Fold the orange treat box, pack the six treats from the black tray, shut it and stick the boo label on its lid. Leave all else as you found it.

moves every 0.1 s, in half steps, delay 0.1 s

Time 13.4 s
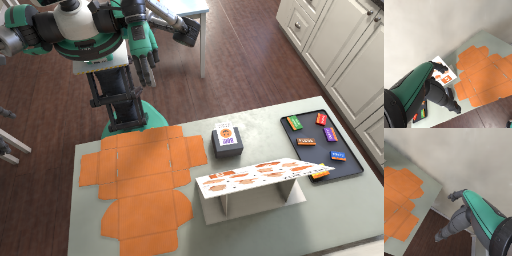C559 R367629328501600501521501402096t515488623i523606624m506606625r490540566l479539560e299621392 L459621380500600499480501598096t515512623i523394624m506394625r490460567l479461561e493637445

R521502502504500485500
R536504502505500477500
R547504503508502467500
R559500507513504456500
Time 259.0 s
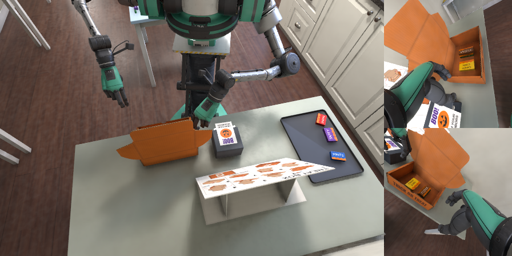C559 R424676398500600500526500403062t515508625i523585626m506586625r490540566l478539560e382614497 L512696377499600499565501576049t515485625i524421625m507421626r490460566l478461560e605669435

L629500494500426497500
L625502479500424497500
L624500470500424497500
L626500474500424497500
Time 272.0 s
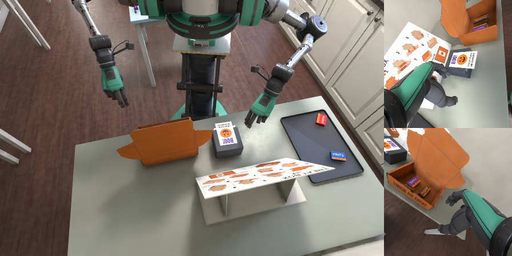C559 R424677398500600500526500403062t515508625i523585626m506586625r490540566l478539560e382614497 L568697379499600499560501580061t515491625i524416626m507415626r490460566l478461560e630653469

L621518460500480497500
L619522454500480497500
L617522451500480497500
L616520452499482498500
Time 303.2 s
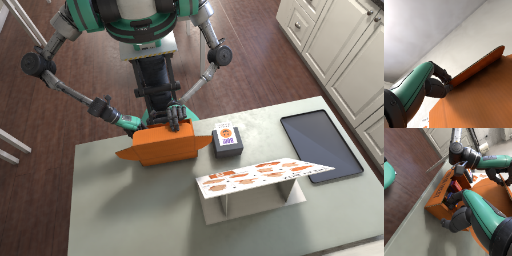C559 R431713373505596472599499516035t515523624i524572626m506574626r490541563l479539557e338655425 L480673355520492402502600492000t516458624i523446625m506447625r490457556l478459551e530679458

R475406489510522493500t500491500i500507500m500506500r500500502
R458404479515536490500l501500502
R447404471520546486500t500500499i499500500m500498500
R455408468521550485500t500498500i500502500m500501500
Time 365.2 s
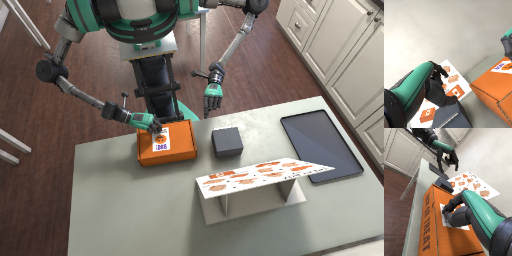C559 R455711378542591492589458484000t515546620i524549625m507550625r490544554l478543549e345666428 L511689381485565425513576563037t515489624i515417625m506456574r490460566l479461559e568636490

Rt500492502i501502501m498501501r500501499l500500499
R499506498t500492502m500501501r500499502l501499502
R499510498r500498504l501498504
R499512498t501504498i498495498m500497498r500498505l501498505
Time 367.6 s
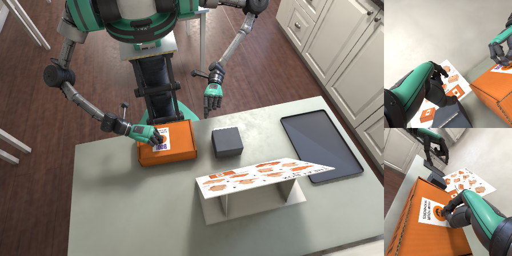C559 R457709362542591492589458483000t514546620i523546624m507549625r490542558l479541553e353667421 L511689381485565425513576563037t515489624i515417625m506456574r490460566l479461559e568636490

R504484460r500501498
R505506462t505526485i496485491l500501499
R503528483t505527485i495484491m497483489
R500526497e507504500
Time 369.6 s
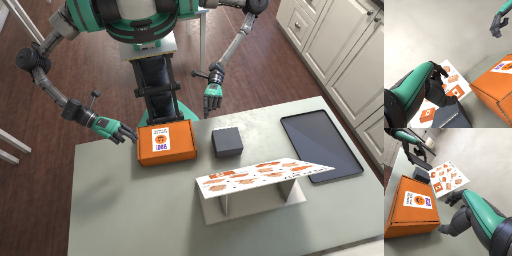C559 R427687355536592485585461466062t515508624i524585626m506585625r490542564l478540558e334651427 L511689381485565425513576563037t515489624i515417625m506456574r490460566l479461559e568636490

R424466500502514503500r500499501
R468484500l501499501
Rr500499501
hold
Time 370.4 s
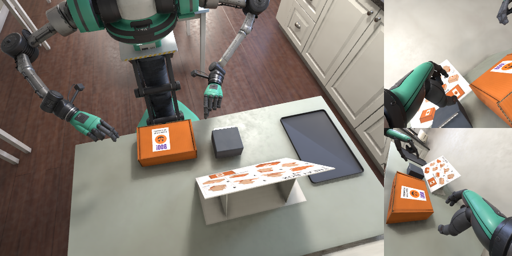C559 R414681354533593483583463459063t515508624i524585625m506586625r490540566l479539559e325641435 L511689381485565425513576563037t515489624i515417625m506456574r490460566l479461559e569636490

R499502498
hold
R500500500
hold
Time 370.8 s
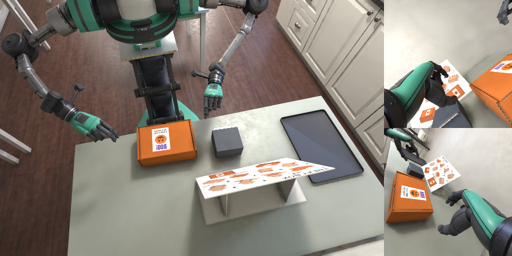C559 R414682354533593483583463459063t515508624i524585625m506586625r490540566l479539559e325641435 L511689381485565425513576563037t515489624i515417625m506456574r490460566l479461559e569636490

hold
hold
hold
hold
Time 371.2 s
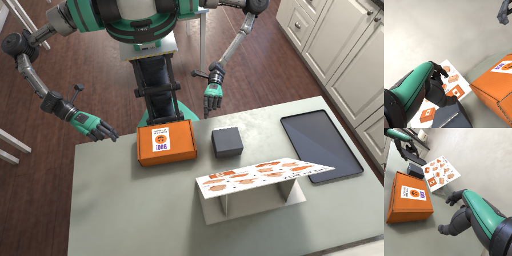C559 R414682354533593483583463459063t515508624i524585625m506586625r490540566l479539559e325641435 L511689381485565425513576563037t515489624i515417625m506456574r490460566l479461559e569636490

hold
hold
hold
hold
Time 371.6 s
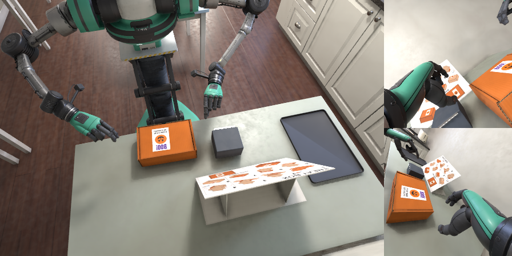C559 R414682354533593483583463459063t515508624i524585625m506586625r490540566l479539559e325641435 L511689381485565425513576563037t515489624i515417625m506456574r490460566l479461559e569636490

done
